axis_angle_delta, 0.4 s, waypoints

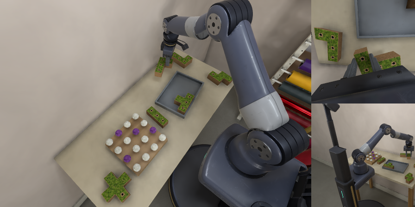R 610 -248 97, 1 0 -100, -39 92 -1, 38. Base. Camera 228 332 770, 33 -40 -86, -78 -63 -1

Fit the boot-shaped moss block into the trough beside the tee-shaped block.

position: -4.6 6.9 0.7; rotation: -0.01 0.01 1.00 32.7; gripper: 2.8
base: 0.0 0.0 0.0
